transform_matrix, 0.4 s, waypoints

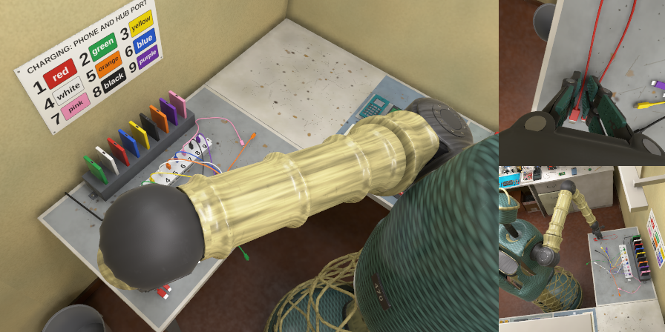R 652 -225 24, 12 -12 -98, -74 -68 0, 14. Camera 506 108 1117, -17 -51 -84, -98 20 7
matrix: 0.665 -0.737 0.120 0.652 -0.727 -0.675 -0.124 -0.225 0.173 -0.005 -0.985 0.024; gripper: 0.014

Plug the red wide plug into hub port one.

matrix: 0.666 -0.736 0.122 0.652 -0.725 -0.677 -0.127 -0.222 0.176 -0.004 -0.984 0.022; gripper: 0.024
